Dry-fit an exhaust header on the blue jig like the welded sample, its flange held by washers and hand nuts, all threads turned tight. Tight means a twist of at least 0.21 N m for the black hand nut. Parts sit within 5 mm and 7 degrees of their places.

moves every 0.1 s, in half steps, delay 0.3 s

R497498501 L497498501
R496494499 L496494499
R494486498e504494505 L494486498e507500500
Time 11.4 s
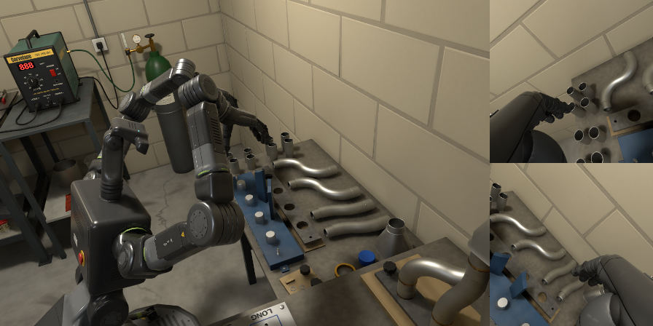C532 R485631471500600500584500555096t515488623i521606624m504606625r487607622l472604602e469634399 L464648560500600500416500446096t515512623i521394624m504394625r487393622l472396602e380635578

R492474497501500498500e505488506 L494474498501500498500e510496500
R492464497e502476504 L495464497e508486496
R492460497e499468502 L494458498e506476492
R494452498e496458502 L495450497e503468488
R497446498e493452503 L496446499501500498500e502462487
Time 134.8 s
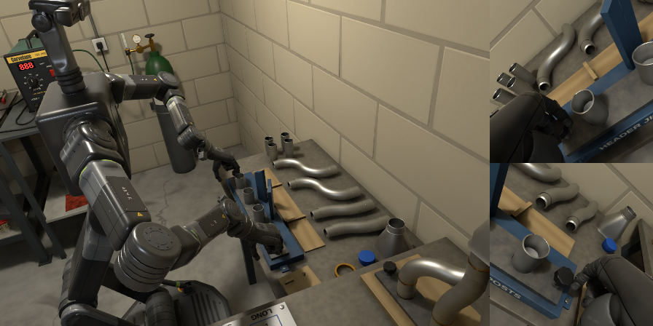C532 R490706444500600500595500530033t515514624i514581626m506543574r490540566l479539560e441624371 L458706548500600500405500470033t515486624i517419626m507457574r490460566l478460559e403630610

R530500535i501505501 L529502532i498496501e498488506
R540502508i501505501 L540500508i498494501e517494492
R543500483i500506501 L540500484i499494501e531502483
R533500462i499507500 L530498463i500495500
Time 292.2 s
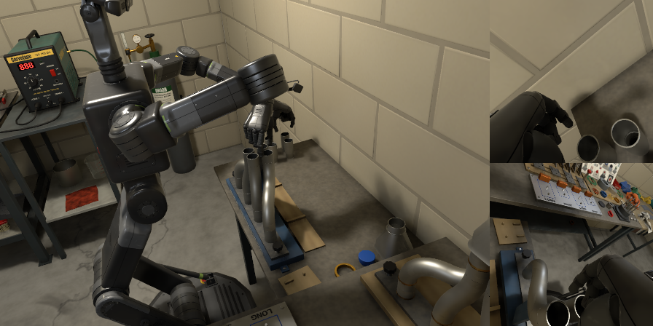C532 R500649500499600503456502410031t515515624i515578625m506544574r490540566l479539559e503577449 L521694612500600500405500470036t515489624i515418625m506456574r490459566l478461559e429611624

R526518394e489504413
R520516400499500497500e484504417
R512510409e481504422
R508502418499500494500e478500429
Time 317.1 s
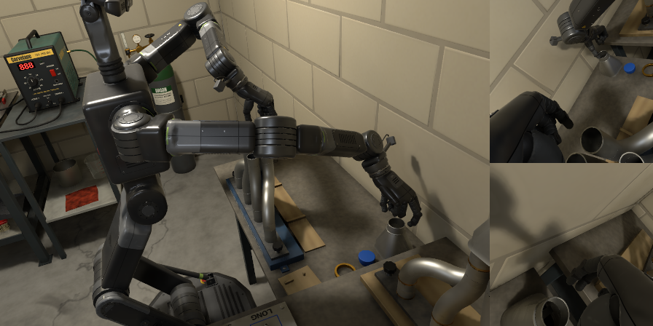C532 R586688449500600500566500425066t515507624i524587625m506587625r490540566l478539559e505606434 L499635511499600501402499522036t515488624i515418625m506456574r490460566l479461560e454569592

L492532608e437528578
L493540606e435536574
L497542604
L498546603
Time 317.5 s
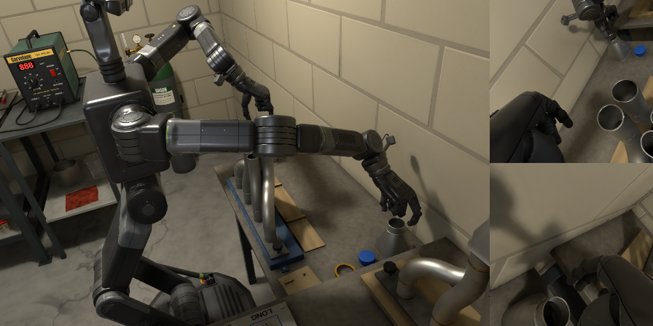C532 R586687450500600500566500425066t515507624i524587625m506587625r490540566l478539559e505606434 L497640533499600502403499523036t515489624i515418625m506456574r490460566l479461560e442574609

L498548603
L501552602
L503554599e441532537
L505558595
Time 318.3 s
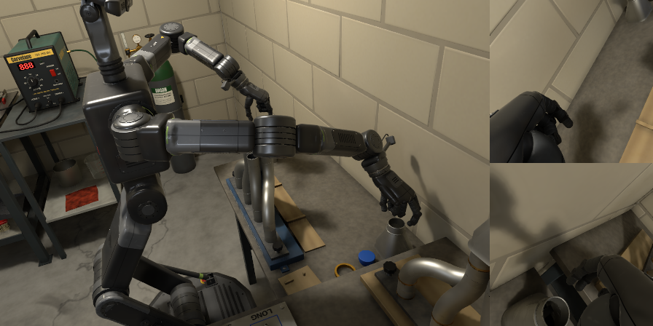C532 R586687450500600500566500425066t515507624i524587625m506587625r490540566l478539559e505606434 L498661573499600502403498523037t515489624i515418625m506456574r490460566l479461560e418589628

L509570586498498499500e489522505
L509570579498498499500
L512568571
L511562558498498499500e506540499
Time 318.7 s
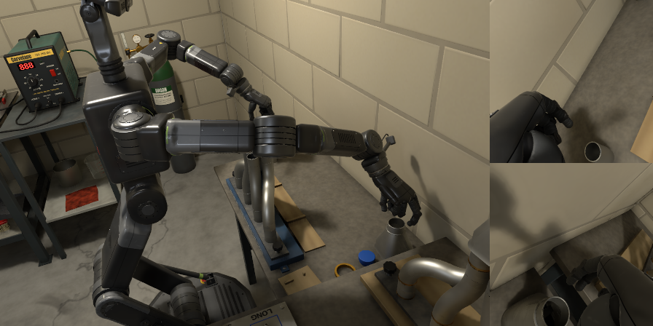C532 R586687450500600500566500425066t515507624i524587625m506587625r490540566l478539559e505606434 L500676591499600501403499523037t515489624i515418625m506456574r490460566l479461560e413596631

L509554547
L505544535
L506534523
L503518509
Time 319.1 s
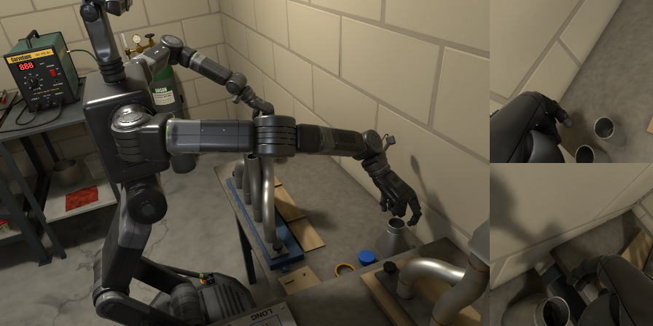C532 R586687450500600500566500425066t515507624i524587625m506587625r490540566l478539559e505606434 L502689604499600500402499521037t515489624i515418625m506456574r490460566l479461560e414602631

hold
L498496499
hold
hold
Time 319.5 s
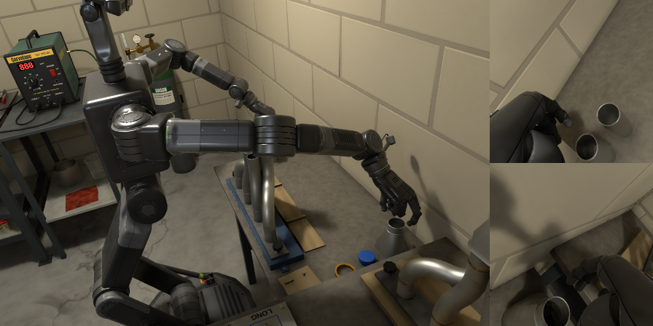C532 R586687450500600500566500425066t515507624i524587625m506587625r490540566l478539559e505606434 L503694607500600500402500521037t515489624i515418625m506456574r490460566l479461560e416604630

hold
hold
L501496496
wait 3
L498512496
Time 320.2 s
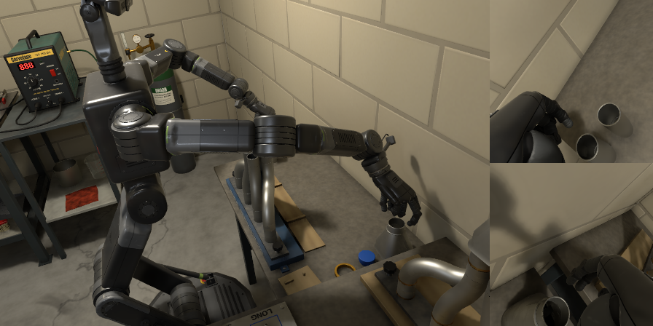C532 R586687450500600500566500425066t515507624i524587625m506587625r490540566l478539559e505606434 L503694607500600500402500521037t515489624i515418625m506456574r490460566l479461560e416604630

L499524497t500496500i500503500
L499534497t500494500i500505500
L498534499i500505500
L498532496t500496500i500505500
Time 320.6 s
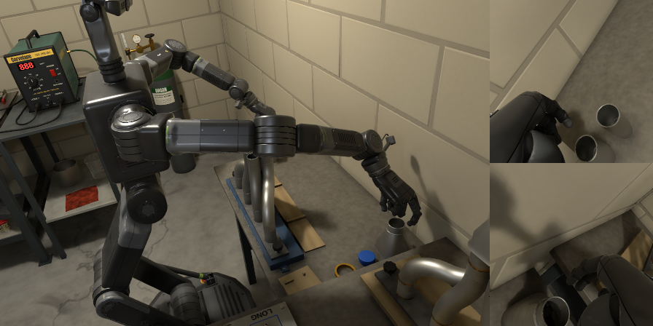C532 R586687450500600500566500425066t515507624i524587625m506587625r490540566l478539559e505606434 L503696606500600500402500522036t515488624i515418625m506456574r490460566l479461560e417605630

L498524499t500496500i500505500
L499512497i500505500
L498504499t500496500i500505500
Lt500496500i500505500
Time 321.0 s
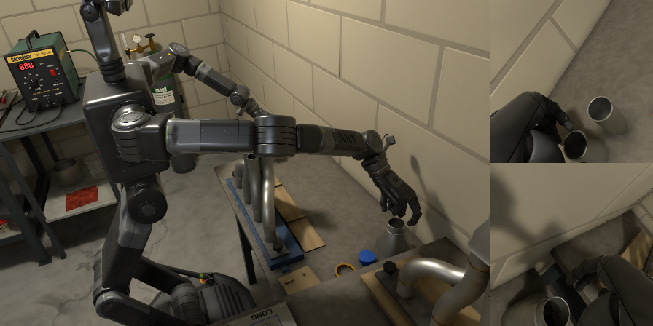C532 R586687450500600500566500425066t515507624i524587625m506587625r490540566l478539559e505606434 L503703606500600500402500521027t515482624i515425625m506456574r490460566l479461560e419609629

Lt500496500i500505500
Lt500501500i500501500
L498494499t500493498i501508498m500500499r500500499l500499499
L498482499t501485497i502515496m500500497r500500497l500500497
L498466499t502479495i503520494
L498446496m500500497r500500497l501500497e488472507
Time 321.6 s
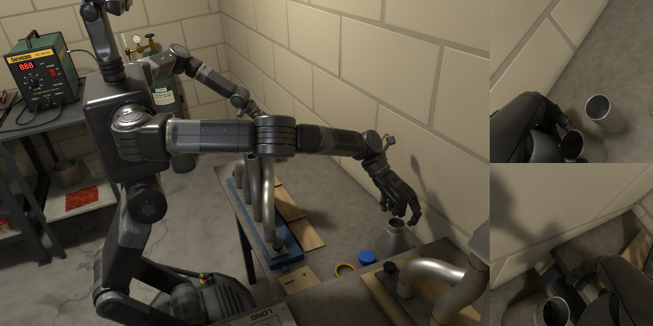C532 R586687450500600500566500425066t515507624i524587625m506587625r490540566l478539559e505606434 L503703606500600500402500521022t515479625i515429626m507456574r490460566l479461560e419609629

L496432492501502498500t502480495i503520495m500500497r500500497l501499497e485464507
L495414487503506499500m500500497
L492402480503512499500m500500497r500500497l500500498
L488394468503516499500m500500497r499500497l500500498
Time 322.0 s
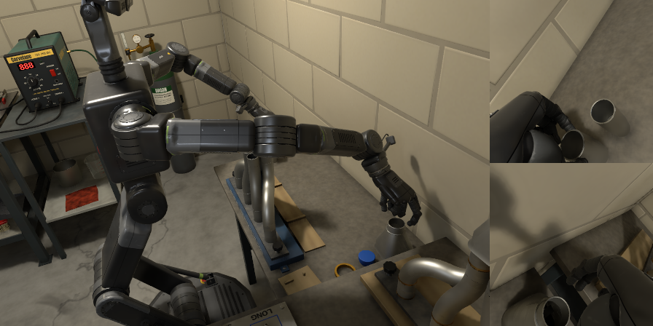C532 R586687450500600500566500425066t515507624i524587625m506587625r490540566l478539559e505606434 L503696606500600500402500521019t515477624i516431625m507456571r491460562l479461556e416604630

L483392457504518498500
L479396442504518498500m500500497r500499498l500499498
L476404433504518501500e488462499
L475412423504518501500
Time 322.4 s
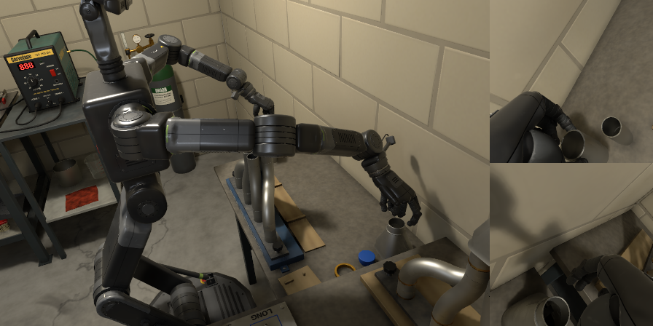C532 R586687450500600500566500425066t515507624i524587625m506587625r490540566l478539559e505606435 L502677602501600502404500530019t515478624i516431626m507456567r490460559l479460554e410597632

L475420413503518499500m500499498r499499499l500499499
L474428407502518501500
L473436402502518501500
L473444397500516500500r500499499l500499499e532464485
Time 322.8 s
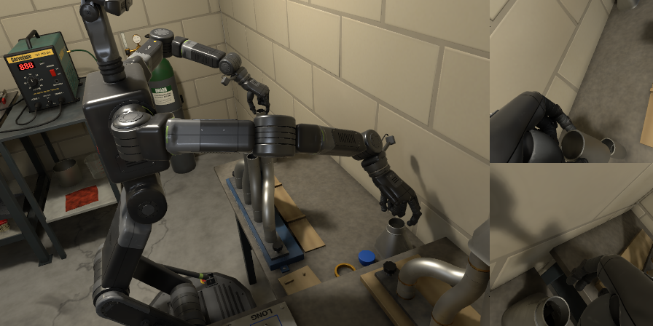C532 R586687450500600500566500425066t515507624i524587625m506587625r490540566l478539559e505606434 L497659588502600505409500541019t515478624i516431626m507456564r491459557l479459552e408590632

L474450393500516500500e544462479
L475454391499514502500e547458477
L476458389499514502500
L476462389497512501500
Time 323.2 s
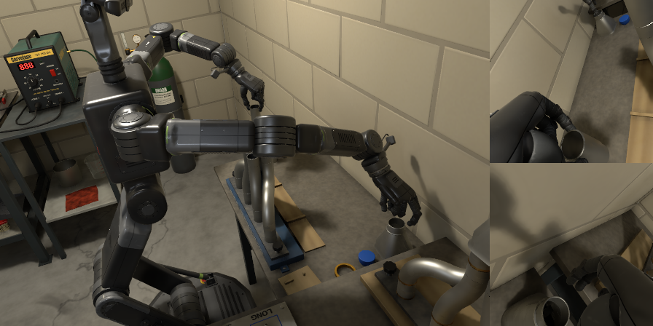C532 R586687450500600500566500425066t515507624i524587625m506587625r490540566l478539559e505606434 L493647569503600506414500552020t515478624i516431626m507455563r490458556l478458551e413583629

L479466389496512502500
L482472388496512502500e570464451
L482474388496512502500e571462442
L484478392496510502500t503480495i501519494r500499500e569466438
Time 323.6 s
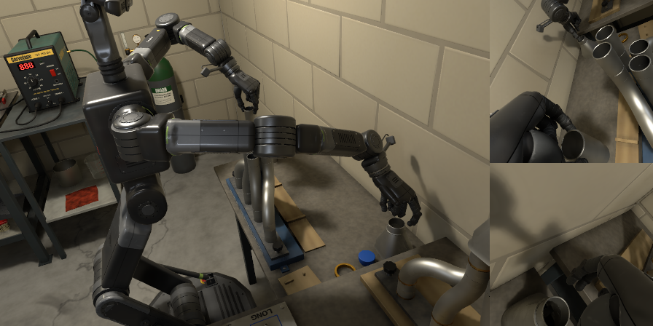C532 R586687450500600500566500425066t515507624i524587625m506587625r490540566l478539559e505606434 L488639547503600505419499559020t515478624i516431626m507455563r490458556l478458551e425576622

L487482399496508502500e563474439
L489486413494506501500e554482442
L491492428
L493498449497502501500
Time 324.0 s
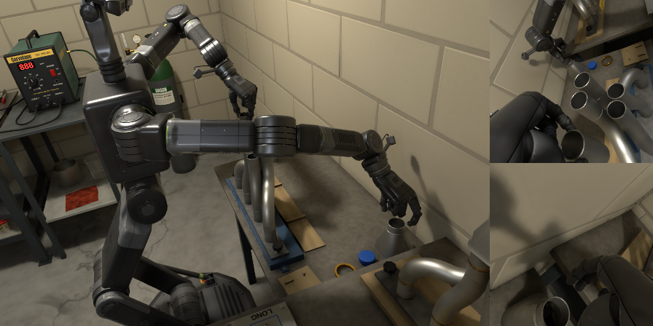C532 R586687450500600500566500425066t515507624i524587625m506587625r490540566l478539559e505606434 L485635525501600503424499565020t516478624i515431625m507455563r490458556l478458551e439569610

L495504465497502501500
L497504483
hold
hold
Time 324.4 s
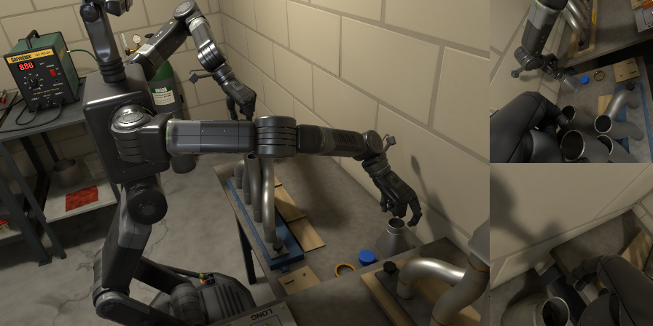C532 R586688450500600500566500425066t515507624i524587625m506587625r490540566l478539559e505606434 L484634511500600501426500567020t517478624i514431625m507455563r490457556l478458551e447568602

hold
Lt500479495
hold
L498498503
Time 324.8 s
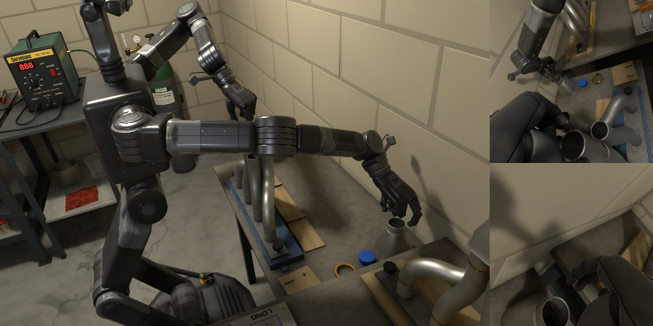C532 R586688450500600500566500425066t515507624i524587625m506587625r490540566l478539559e505606434 L484635510500600500426500567020t517478624i514431625m507455563r490457556l478458551e447568601

L497498505
hold
hold
hold
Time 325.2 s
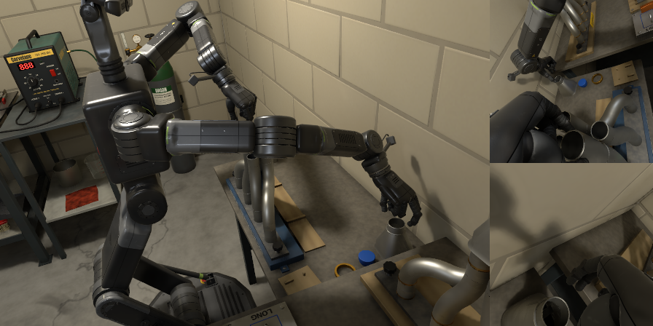C532 R586688450500600500566500425066t515507624i524587625m506587625r490540566l478539559e505606434 L484635510500600500426500567020t516478624i514431625m507455563r490457556l478458551e447568602

hold
L499500497
L503502495502500501500
L505504496
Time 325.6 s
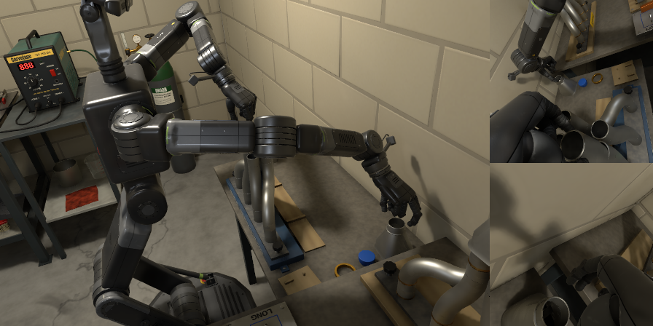C532 R586688450500600500566500425066t515507624i524587625m506587625r490540566l478539559e505606434 L484635510500600500426500567020t516478624i514431625m507455563r490457556l478458551e447568602

L504506498503500499500
L498508499
L497508501t500480494
L496508502
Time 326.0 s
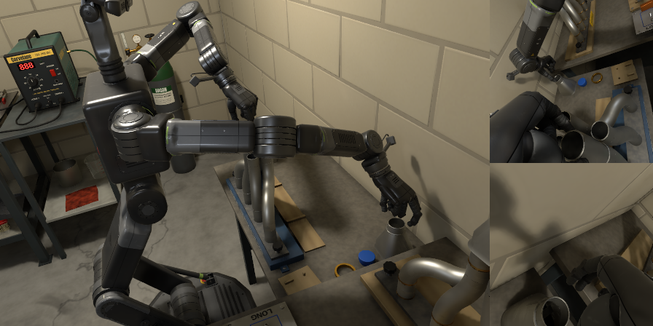C532 R586688450500600500566500425066t515507624i524587625m506587625r490540566l478539559e505606434 L485636509500600501426499567020t516478624i514431625m507455563r490457556l478458551e448569600

L496510502
L496510502
L497510501
L497508501
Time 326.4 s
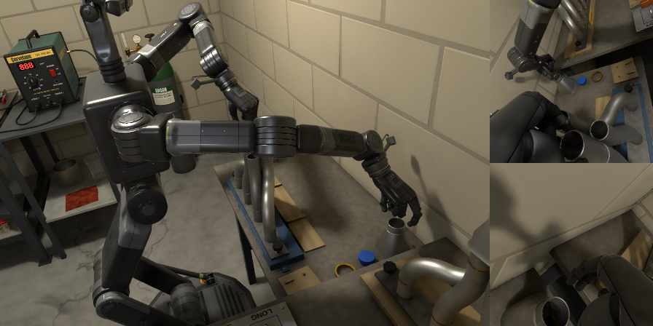C532 R586688450500600500566500425066t515507624i524587625m506587625r490540566l478539559e505606434 L485638509500600501426499567019t515477624i514431625m507455563r490457556l478458551e449570600

L497510501
L496510502
L496510502
L496508502
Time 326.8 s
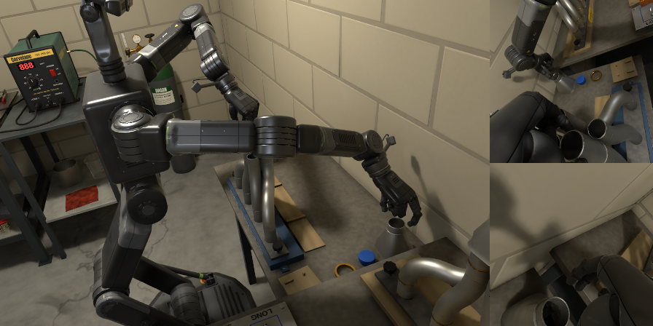C532 R586688450500600500566500425066t515507624i524587625m506587625r490540566l478539559e505606434 L485640509500600501426499567019t515477624i514431625m507455563r490457556l478458551e450571600

L499508502
hold
L497500501
hold
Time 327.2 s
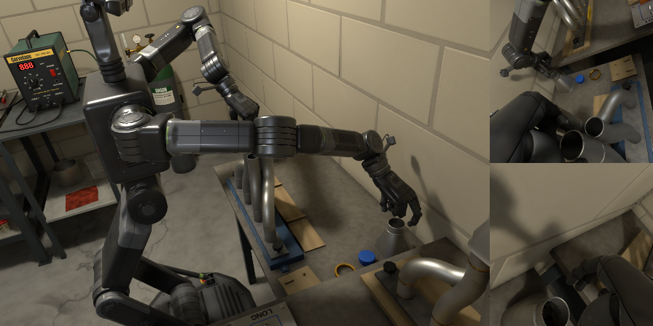C532 R586688450500600500566500425066t515507624i524587625m506587625r490540566l478539559e505606434 L485643509500600501426499567019t515477624i514431625m507455563r490457556l478458551e451573600

hold
hold
Lt500490498i502510498
Lt499500500i500501500
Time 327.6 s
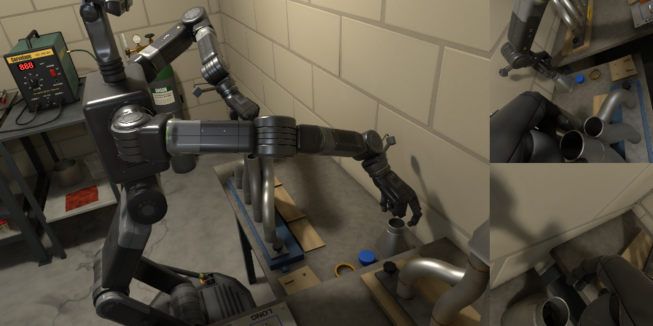C532 R586688450500600500566500425066t515507624i524587625m506587625r490540566l478539559e505606434 L485643509500600501426499567019t515477624i514431625m507455563r490457556l478458551e451573600

Lt500501500i500499500
Lt500501500i500498500
Lt500502500i500498500
Lt500502500i500498500
Lt500507500i500493500m500501504r500500503l500502503
Lt500505500m500502507r500501504l500501503
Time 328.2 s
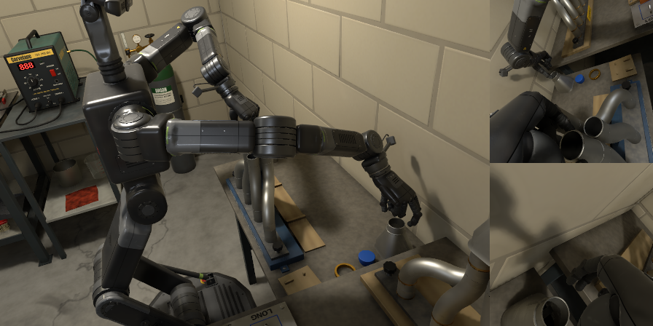C532 R586688450500600500566500425066t515507624i524587625m506587625r490540566l478539559e505606434 L485643509500600501426499567023t515480624i514428626m507455563r490457556l478458551e451573600

Lt500503500m500502508r500504505l501502506
Lm500500506r500502505l500501504
Lm500499504r500500504l500500503
Lm500499503r500499503l500500502
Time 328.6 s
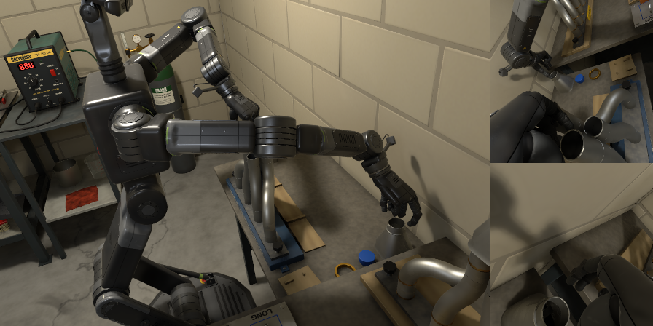C532 R586688450500600500566500425066t515507624i524587625m506587625r490540566l478539559e505606434 L485643509500600502426499567031t515485624i514422626m507457569r490459560l478459554e451573600

L496490502r500500502
L496478502r500500502e491482499
L497460505r500500502l501500501
L499448509
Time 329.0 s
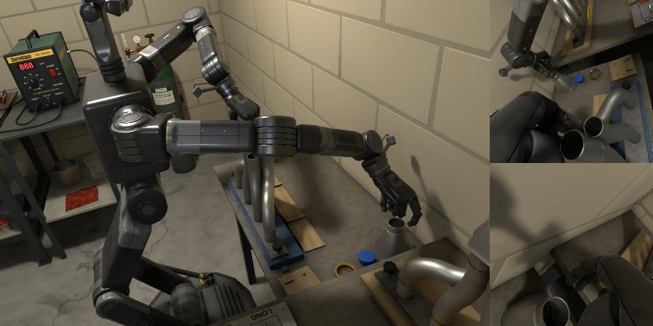C532 R586688450500600500566500425066t515507624i524587625m506587625r490540566l478539559e505606434 L485643509500600502426499567031t515485624i514421626m507456574r490459564l478460558e451573600

L499450530t500504500i500497500
L499466562501498498500l500501501
L501488590501494498500e439506565
L504508604502492497500
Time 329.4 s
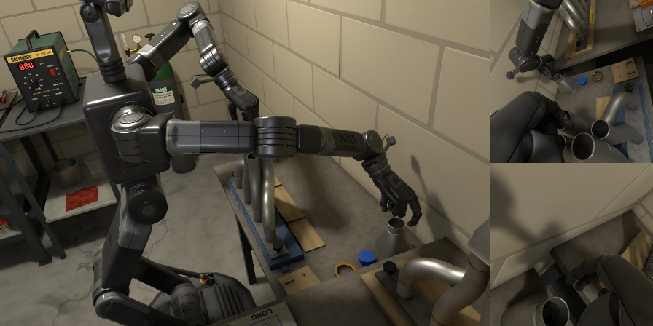C532 R586687449500600500566500425066t515507624i524587625m506587625r490540566l478539559e505606434 L485635511500600502426499567032t515485624i514421626m507456574r490459566l479460559e446568602

L509524608502492497500
L513536606502492497500
L515546602504492498500
L518552597504492498500
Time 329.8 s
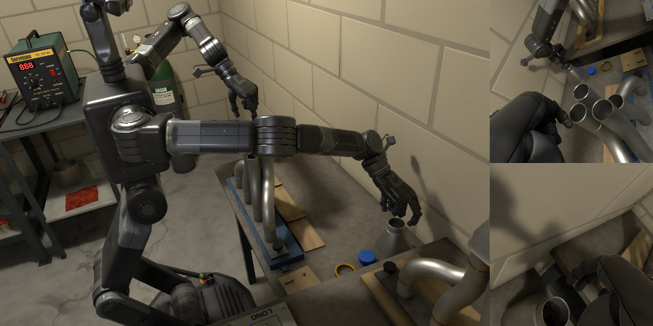C532 R586687450500600500566500425066t515507624i524587625m506587625r490540566l478539559e505606434 L487635531502600503423500564036t514489624i514418626m507456574r490459566l479461560e434571615

L519556593502492497500e455540534
L520562591501490498500
L521566587501490498500
L523572583500492500500
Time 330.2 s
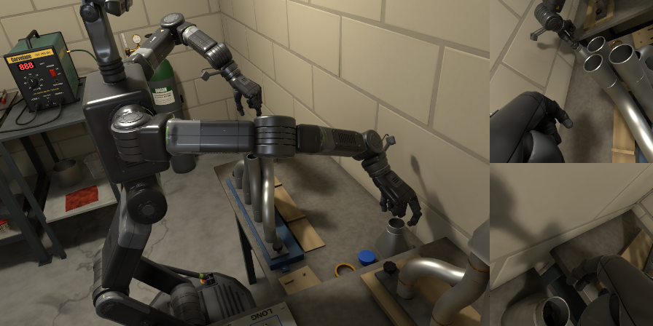C532 R586687450500600500566500425066t515507624i524587625m506587625r490540566l478539559e505606434 L491645550503600504420500559036t514489624i514418626m507456574r490459566l479461560e423581625

L524574579500492500500
L526574576500492500500
L525578573497492501500e497534505
L526580571497492501500e503530502
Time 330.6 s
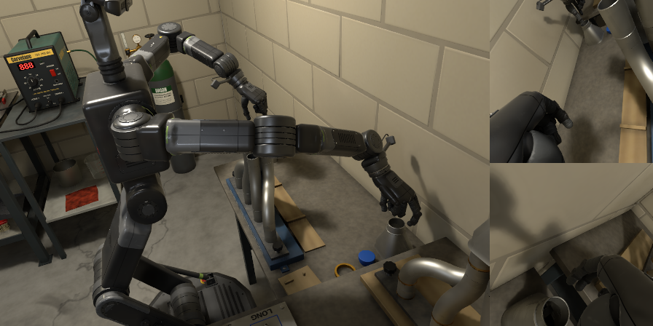C532 R586687450500600500566500425066t515507624i524587625m506587625r490540566l478539559e505606434 L495660567503600504416500554036t514489624i514418626m507456574r490459566l479461560e417589629

L524580567497492501500e514534497
L526578561497492501500e518534495
L523574552496494502500
L519566542498496503500
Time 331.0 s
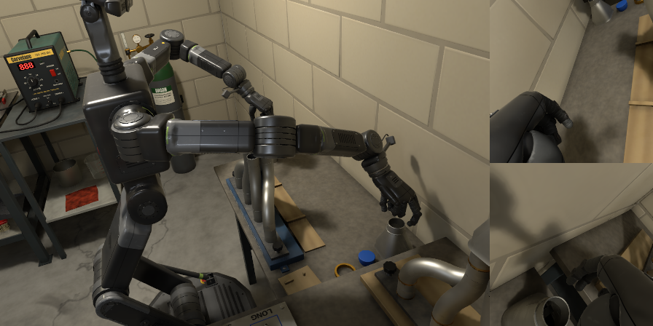C532 R586687450500600500566500425066t515507624i524587625m506587625r490540566l478539559e505606434 L501676582502600502413501550036t514489624i514418626m507456574r490459566l479461560e418596629

L515552532499496502500
L509542523
L505526513
L502512504
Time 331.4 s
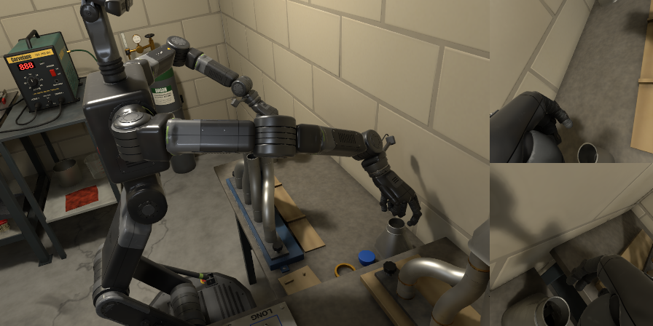C532 R586687450500600500566500425066t515507624i524587625m506587625r490540566l478539559e505606434 L505690591500600500412500547036t514489624i514418626m507456574r490459566l479461560e421603628

hold
hold
hold
hold
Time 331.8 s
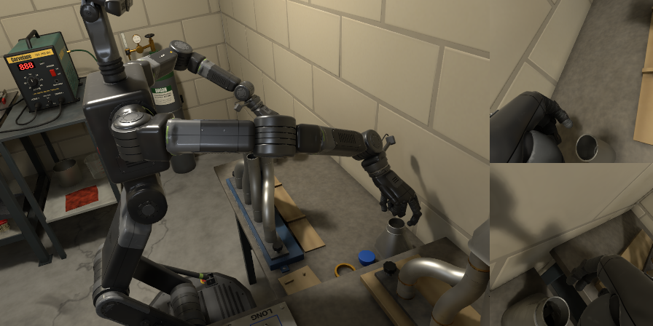C532 R586687450500600500566500425066t515507624i524587625m506587625r490540566l478539559e505606434 L506694593500600500411500546036t514489624i514418626m507456574r490459566l479461560e422606628

hold
L499496497
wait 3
L497510498
L498524496t501496500i501503500
L499534497t501494500i501505500
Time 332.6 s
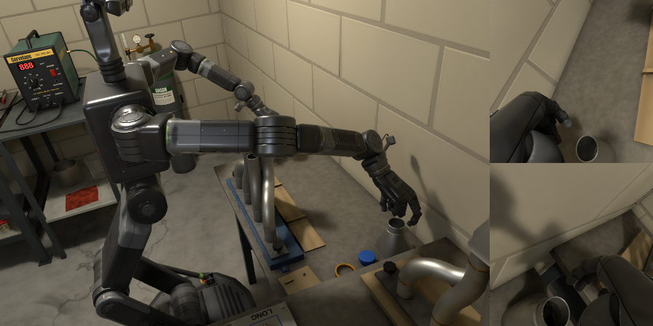C532 R586687450500600500566500425066t515507624i524587625m506587625r490540566l478539559e505606434 L506694592500600500411500546036t514489624i514418626m507456574r490459566l479461560e422606627

L499536497
L498532499t500496500i500505500e516516491
L497524498t500496500i500505500
L498512499i500505500
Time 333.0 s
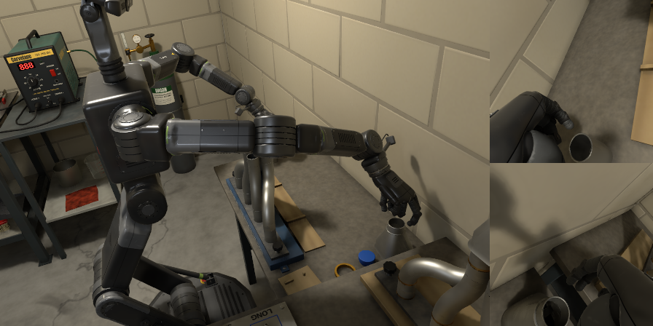C532 R586687450500600500566500425066t515507624i524587625m506587625r490540566l478539559e505606434 L506700592500600500411500546030t515484624i515422626m507456574r490459566l479461560e424609626

Lt500497500i500506500
Lt500497500i500505500
Lt500496500i500506500
Lt500498500i500504499
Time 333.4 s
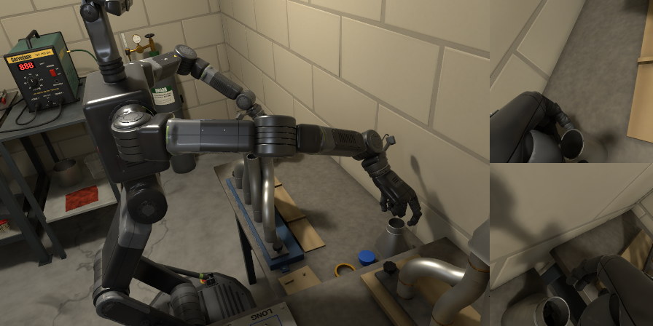C532 R586687450500600500566500425066t515507624i524587625m506587625r490540566l478539559e505606434 L506703592500600500411500546023t515480624i515428626m507456574r490459566l479461560e425610626

L498496499t500490498i501511497m500500498r500500498l500500498
L498484499t501483496i502518495m500500497r500500497l501500497
L499468497t501480495i502519494m500500497
L500448493t501479495i503520494m500500497r500500497l501499497
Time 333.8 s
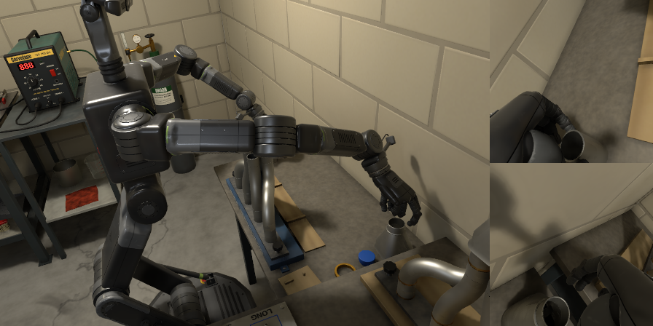C532 R586687450500600500566500425066t515507624i524587625m506587625r490540566l478539559e505606434 L506703592500600501411500546021t515480624i515431625m507456574r490459566l479461559e425610626

L501434488m500500497r500500497
L503422478498498499500m500500497l500500498e494458505
L506412466m500500497r500500497l500500498e499452502
L509406451e507450497
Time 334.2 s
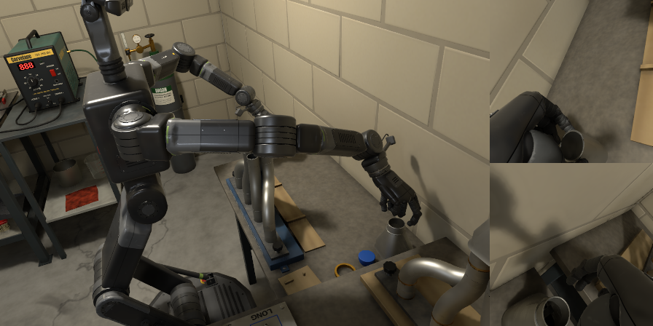C532 R586687450500600500566500425066t515507624i524587625m506587625r490540566l478539559e505606434 L507695591500600501411500546020t515478624i515431625m507456570r490459562l479460555e424606627

L510404439m500500497r500500497l500499498e513450492
L510408429500498500500
L509412426m500500497r500499498l500499498
L510414422
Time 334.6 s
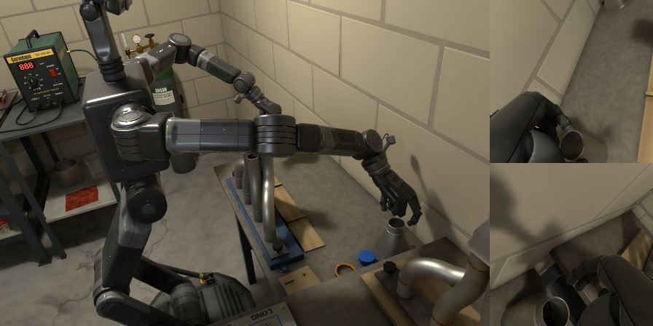C532 R586687450500600500566500425066t515507624i524587625m506587625r490540566l478539559e505606435 L509677582501600500411501545020t515478624i515431625m507456566r490460559l479460553e424596627

L509416419
L509420416m500499499r499499499l500499499e538456470
L507422415e538450465
L504424413e538452463
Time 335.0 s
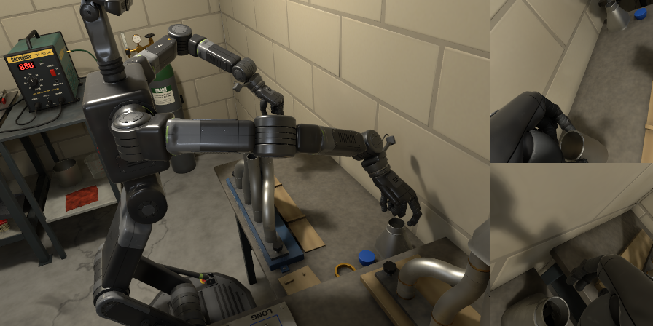C532 R586687450500600500566500425066t515507624i524587625m506587625r490540566l478539559e505606434 L511661567501600500410501544020t515478624i515431625m507456564r491459557l478459551e429588623

L502424412498498499500t502480495r500499499e537454460
L500426411e538454455
L498426411500500500500e535454452
L495428412e533452448
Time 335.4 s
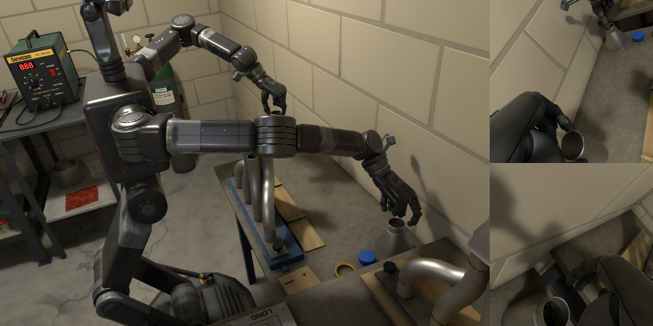C532 R586687450500600500566500425066t515507624i524587625m506587625r490540566l478539559e505606434 L512646550501600500410501544020t515478624i515431625m507455563r490458556l478458551e436578616

L492428409
L487428409
L483432411
L478432412500502500500
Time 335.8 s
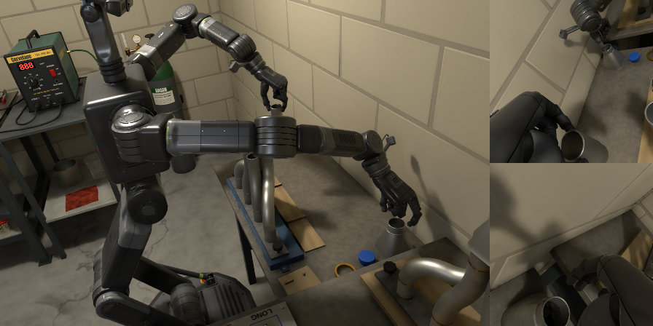C532 R586687450500600500566500425066t515507624i524587625m506587625r490540566l478539559e505606434 L512632532501600500410501544020t515478624i515431625m507455563r490457556l478458551e443569606

L469434411e515454440
L458440413e507452440
L444452418500502500500e502454443
L428482432e498464457
